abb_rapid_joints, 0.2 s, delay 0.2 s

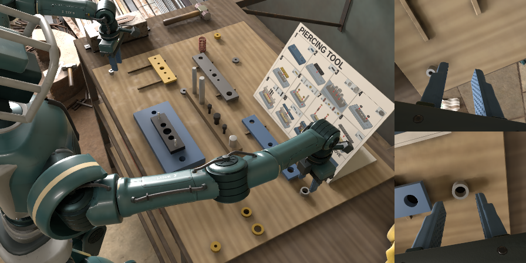R joints 96 36 -122 36 -64 77 10, 605 -440 76, 1 0 -100, -26 -97 0, 40. L joints 109 56 -117 97 -80 77 -16, 478 311 109, 1 -1 -100, -81 -59 0, 32. Torso joints 428. Base. Camera -61 -720 1065, 43 48 -76, 74 -67 -1
T_ROB_R: MoveAbsJ [96.0,36.3,-122.0,36.2,-63.9,77.1,10.5], vmax, fine, tool0;
T_ROB_R: g_MoveTo 40.0;
T_ROB_L: MoveAbsJ [109.4,56.0,-117.2,97.0,-80.5,77.3,-16.4], vmax, fine, tool0;
T_ROB_L: g_MoveTo 31.8;
Set_torso [427.9];
Set_base [0.0,0.0,0.0];

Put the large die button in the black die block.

T_ROB_R: MoveAbsJ [96.0,36.3,-122.0,36.2,-64.0,77.1,10.5], vmax, fine, tool0;
T_ROB_L: MoveAbsJ [106.8,60.7,-118.0,90.3,-82.0,76.4,-19.0], vmax, fine, tool0;
Set_base [-0.1,0.1,0.0];
